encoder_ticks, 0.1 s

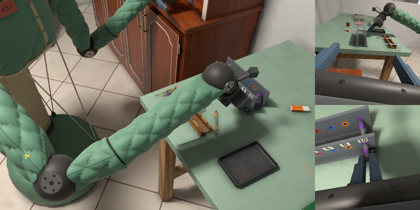R joints 55 18 -53 89 -128 71 3, 907 86 853, 39 48 -79, 77 -63 0, 9. L joints -3 14 42 129 93 -81 129, 552 456 951, 72 -69 -7, -69 -71 -12, 110. Torso joints 614. Camera 878 -601 1526, -25 63 -74, 93 37 0
2669,2254,1440,3061,591,2853,2079,9,2016,2207,2527,3513,3107,1123,3517,110,614

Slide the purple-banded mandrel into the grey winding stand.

2672,2249,1439,3053,590,2851,2078,0,2016,2207,2527,3513,3106,1123,3517,110,614
